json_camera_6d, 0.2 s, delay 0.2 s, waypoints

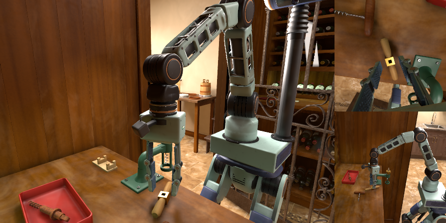R -10 181 493, 0 98 22, -95 -7 29, 47. Base. Camera 338, 0 -97 -23
{"arm": {"position": [-0.010, 0.181, 0.493], "rotation": [-0.299, 0.211, -0.930, -0.954, -0.067, 0.292], "gripper": 0.047}, "base": [0.000, 0.000, 0.000]}

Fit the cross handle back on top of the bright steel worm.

{"arm": {"position": [-0.009, 0.206, 0.499], "rotation": [-0.296, 0.211, -0.932, -0.955, -0.067, 0.288], "gripper": 0.047}, "base": [0.000, 0.000, 0.000]}
